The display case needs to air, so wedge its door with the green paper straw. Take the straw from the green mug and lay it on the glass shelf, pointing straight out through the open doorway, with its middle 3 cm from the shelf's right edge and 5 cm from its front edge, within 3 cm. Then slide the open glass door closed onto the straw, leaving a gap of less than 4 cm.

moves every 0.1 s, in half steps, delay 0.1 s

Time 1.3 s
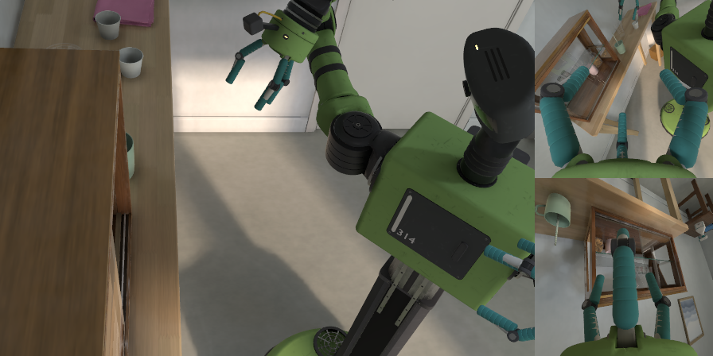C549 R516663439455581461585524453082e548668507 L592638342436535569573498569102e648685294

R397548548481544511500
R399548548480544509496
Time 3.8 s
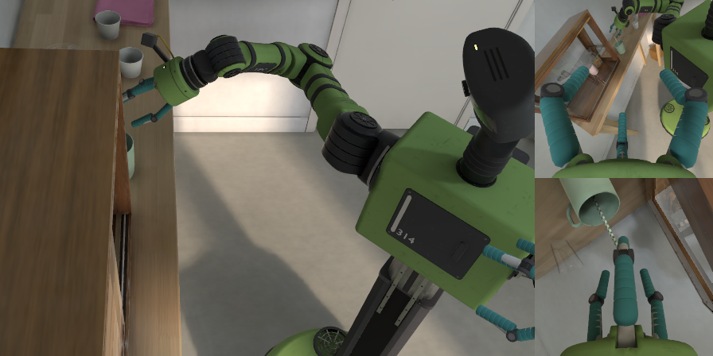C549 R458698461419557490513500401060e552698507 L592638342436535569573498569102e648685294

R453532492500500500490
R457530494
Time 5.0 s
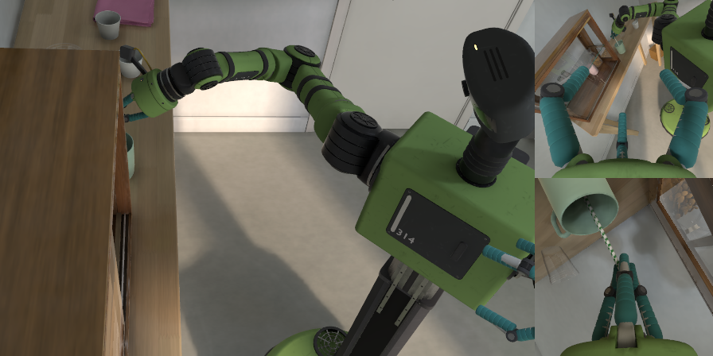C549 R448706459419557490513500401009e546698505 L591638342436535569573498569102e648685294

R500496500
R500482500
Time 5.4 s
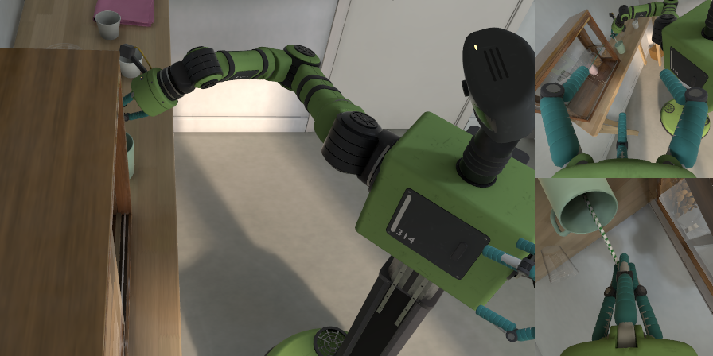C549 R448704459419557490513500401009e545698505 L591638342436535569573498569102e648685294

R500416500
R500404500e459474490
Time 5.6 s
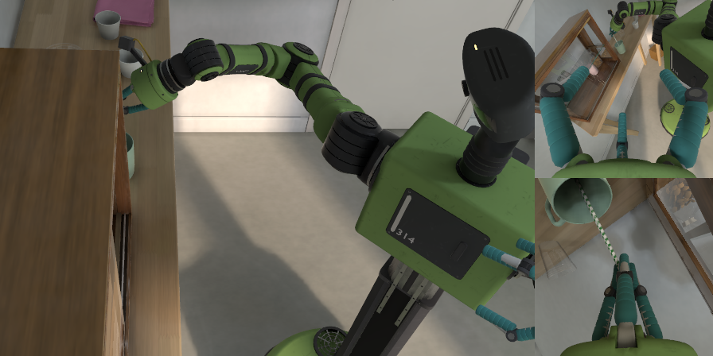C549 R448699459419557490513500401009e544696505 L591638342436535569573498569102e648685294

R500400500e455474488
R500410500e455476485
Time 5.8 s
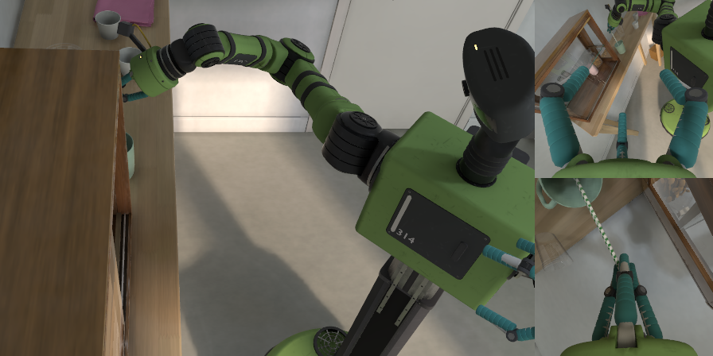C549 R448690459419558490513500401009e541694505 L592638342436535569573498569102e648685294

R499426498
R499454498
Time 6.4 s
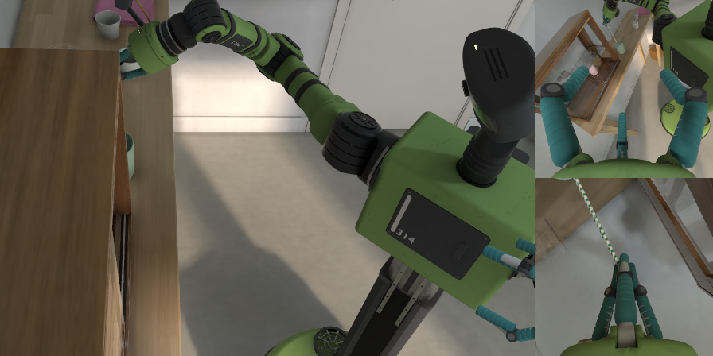C549 R448678459419557490513500401009e534690502 L591638342436535569573498569102e648685294

hold
R513494494499490506500
R529488485499480508500
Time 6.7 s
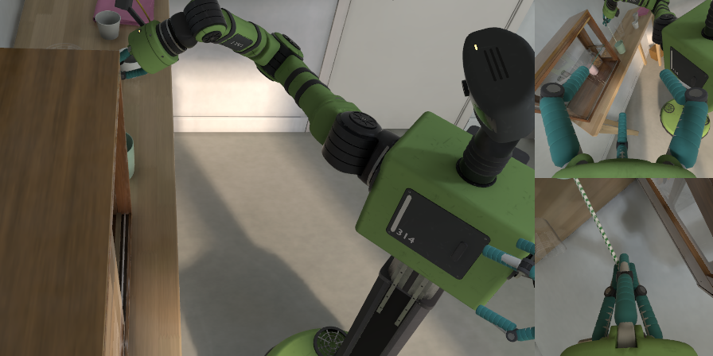C549 R448678459419557490513500401009e534690502 L591638342436535569573498569102e648685294

R547480477499470513500
R558478472499462516500
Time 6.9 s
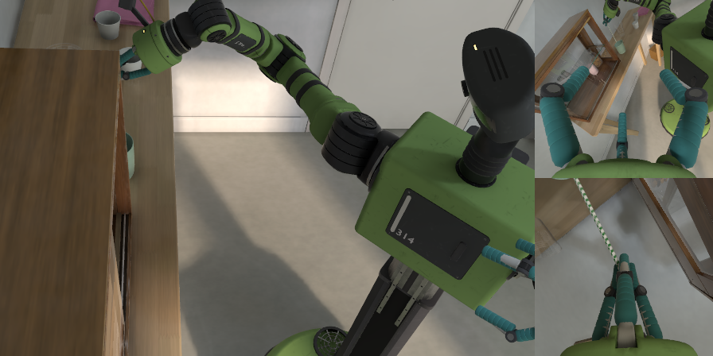C549 R450677457418555484519500402009e535691503 L591638342436535569573498569102e648685294

R565476467500458517500e537542508
R566478466501456519500
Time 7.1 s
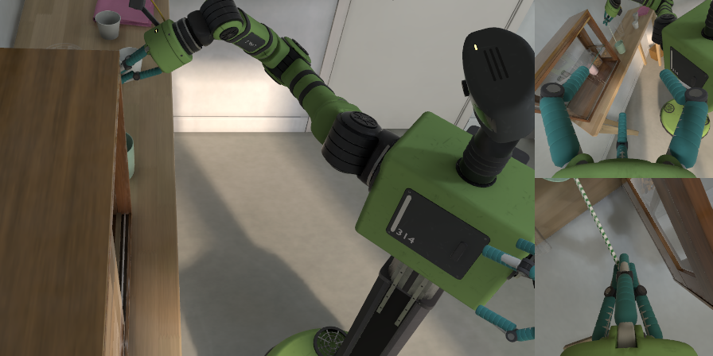C549 R456675455418551475530501405009e539693504 L591638342436535569573498569102e648685294

R565480464504456519500
R565482464504456519500
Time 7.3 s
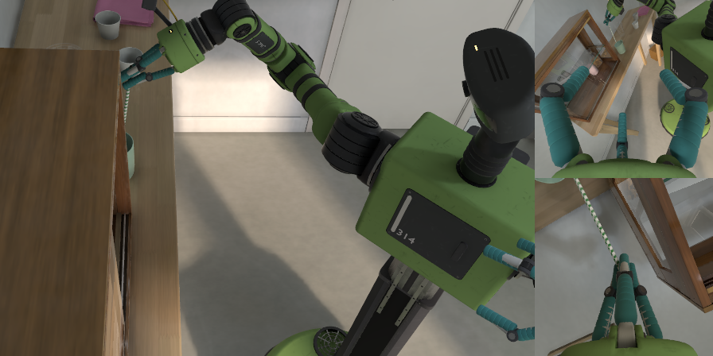C549 R462673452419546465542504409009e542697504 L592638342436535569573498569102e648685294

R565484464507456520500
R565484464507456520500e514538492
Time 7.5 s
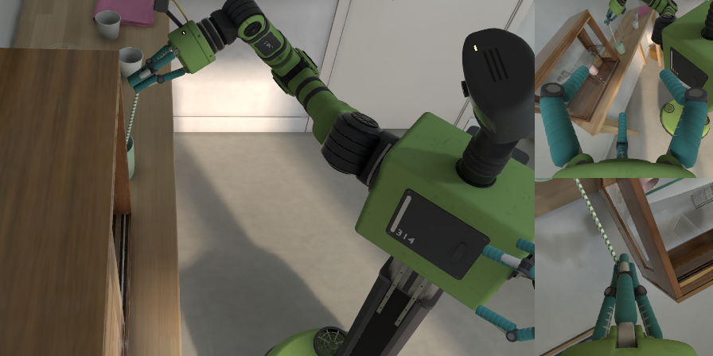C549 R467672449421542455553508415009e545700505 L591638342436535569573498569102e648685294

R564484463508456521500e508536490
R562486464509456520500e499532488
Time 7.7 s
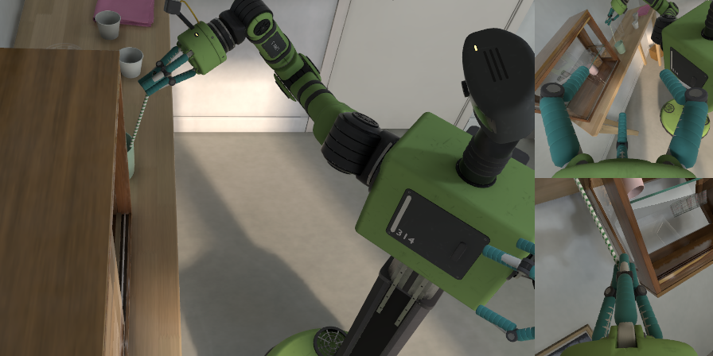C549 R473670446425539446562513423009e547704504 L592638342436535569573498569102e648685294

R560488463509458520500
R557490463511458519500
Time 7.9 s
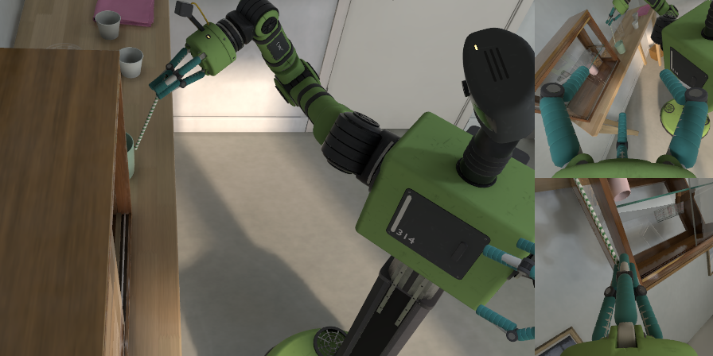C549 R478669443430536438571519432009e547707503 L592638342436535569573498569102e648685294

R555490464512458521500
R553490463515460521500
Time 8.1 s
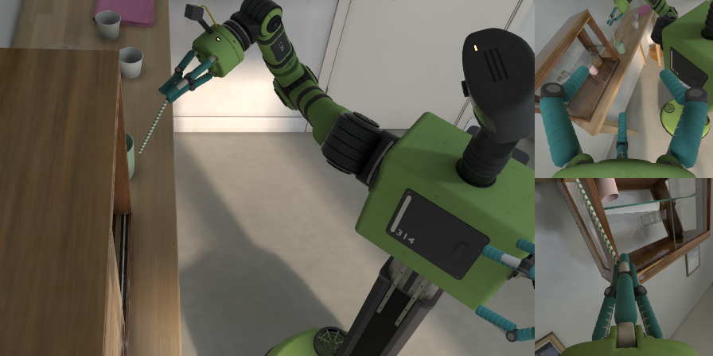C549 R483668440436534431577526442009e547709503 L591638342436535569573498569102e648685294

R548490464516460523500
R544492465516462523500
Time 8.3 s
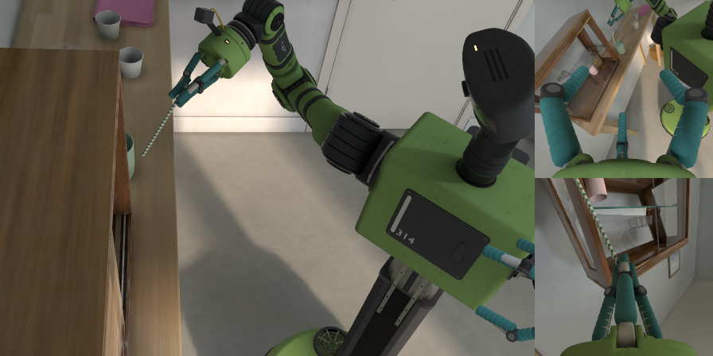C549 R488667437442533425581533452009e546710502 L592638342436535569573498569102e648685294

R539494465517462525500e469504487
R536494468517464525500
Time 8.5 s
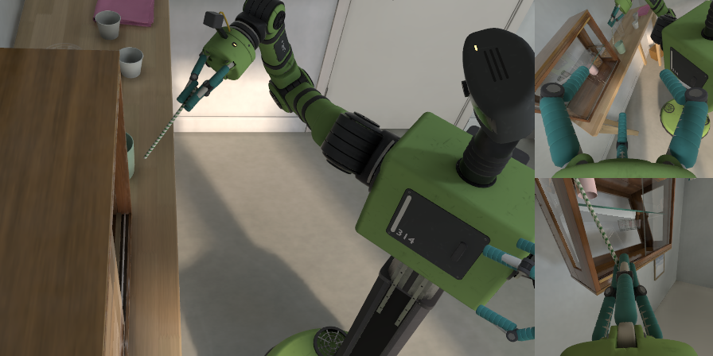C549 R491666434449533421583541463009e544710501 L592638342436535569573498569102e648685294

R532496468520464525500
R525496470520466525500
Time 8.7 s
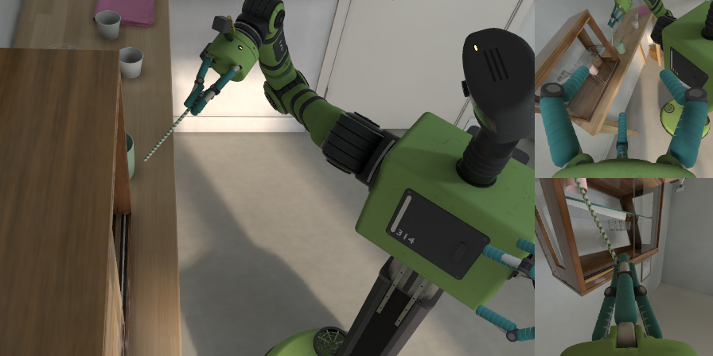C549 R494666431455533417583549475009e541710500 L591638342436535569573498569102e648685294

R521496471521466527500
R515496473522468528500
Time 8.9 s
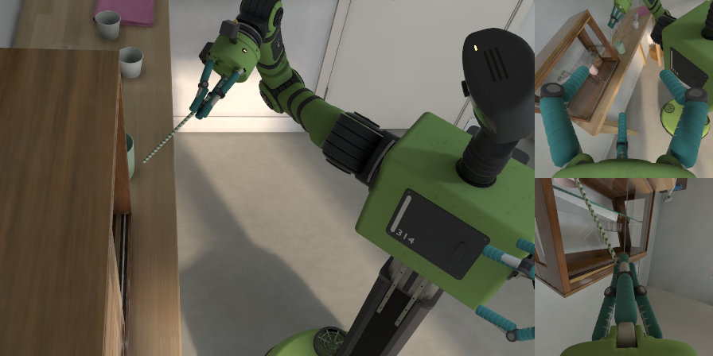C549 R497666429461535415581557486009e539709499 L591638342436535569573498569102e648685294

R512498475524468527500
R506500477525470529500
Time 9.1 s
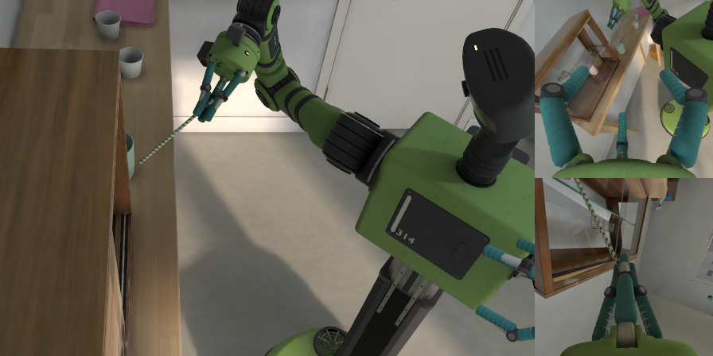C549 R498665426466538414577564498009e536708499 L592638342436535569573498569102e648685294

R501502477525472529500
R498504480525474529500
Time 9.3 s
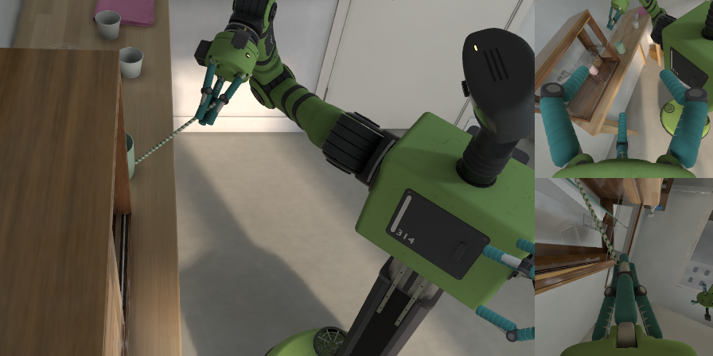C549 R498665424471542414571570510009e533705498 L591638342436535569573498569102e648685294

R493506480528474529500
R490508482528476529500e463472485
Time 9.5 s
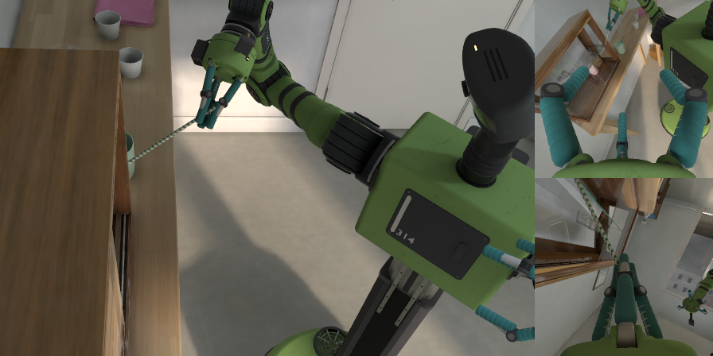C549 R498666422474546415563575520009e530703497 L591638342436535569573498569102e648685294

R487510485531478530500
R482514485531478530500
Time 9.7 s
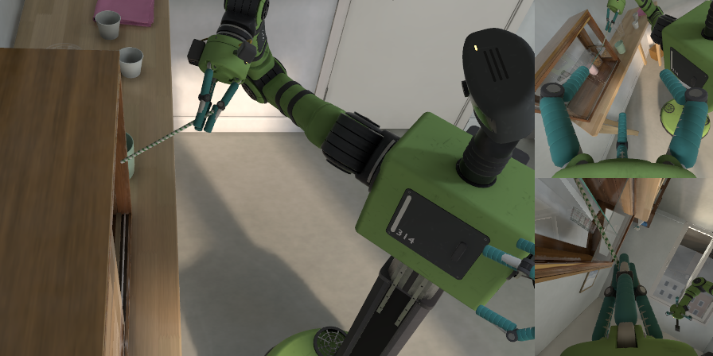C549 R497666421476551417555578531009e527700496 L592638342436535569573498569102e648685294

R478518489531480530500
R476520490532480529500
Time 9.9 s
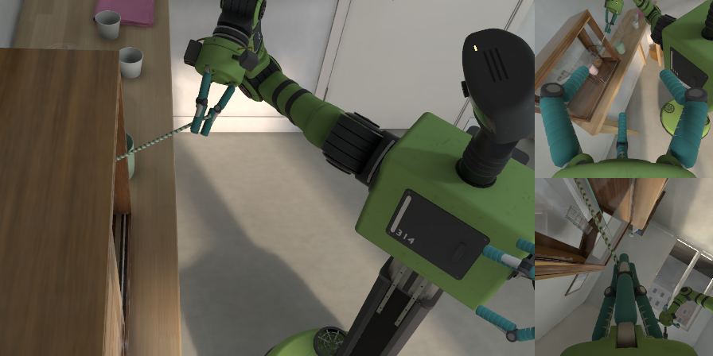C549 R496668420476556421545579542009e524698495 L591638342436535569573498569102e648685294

R474522491532484529500
R472524491533484530500
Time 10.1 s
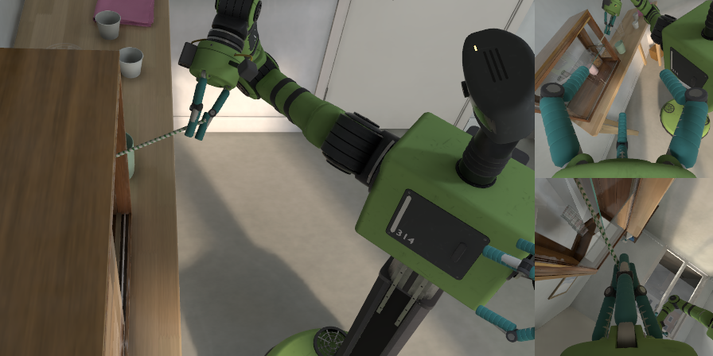C549 R494669419475561425536578551009e522696494 L591638342436535569573498569102e648685294

R467528491535486529500
R464530494535486529500
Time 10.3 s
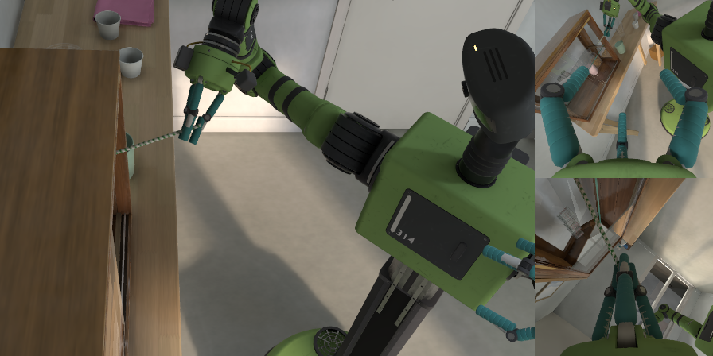C549 R491671418473566430526575560009e520694493 L591638342436535569573498569102e648685294

R461532496537488528500
R458534495537488528500
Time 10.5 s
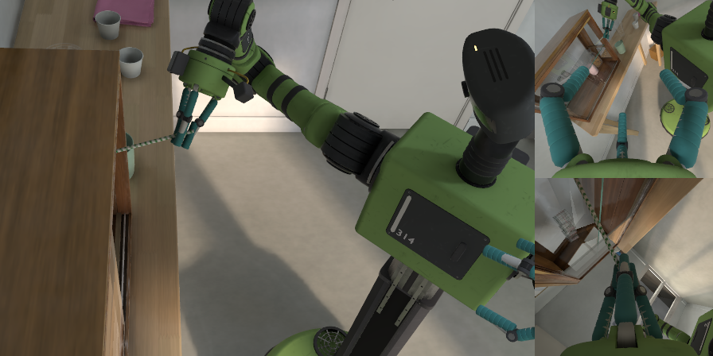C549 R488674417470571436517570569009e519692492 L591638342436535569573498569102e648685294

R458536495537490528500
R456538496537492528500
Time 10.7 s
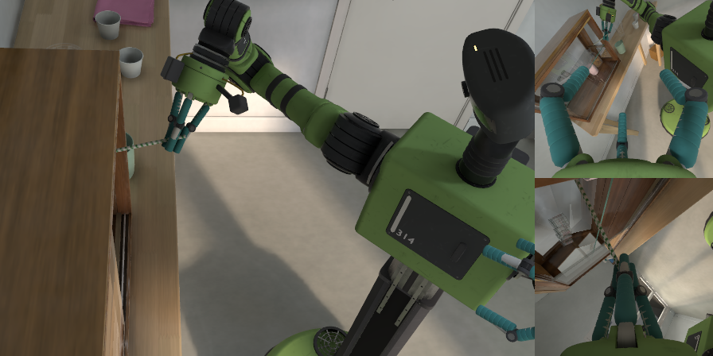C549 R484677417466575442509563577009e517690491 L591638342436535569573498569102e648685294

R453542499539494529500e485492489
R450544498541494527500
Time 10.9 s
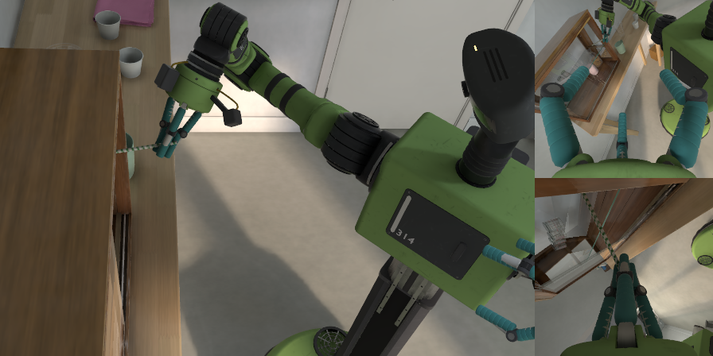C549 R481680417461577450502555583009e516688491 L591638342436535569573498569102e648685294

R446544499540496526500
R442544501539496524500
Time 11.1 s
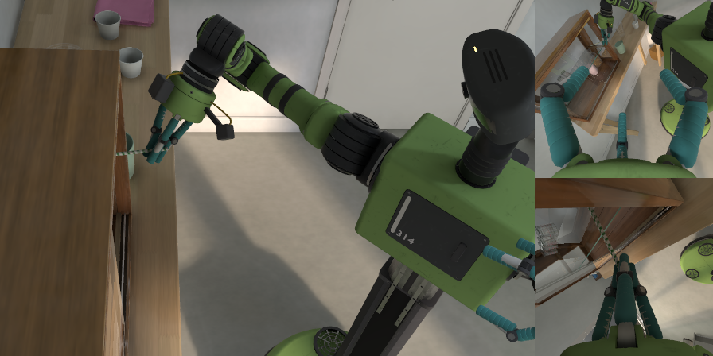C549 R476684417456580459496544590009e515688489 L592638342436535569573498569102e648685294

R445542504538498523500
R450538505533498519500
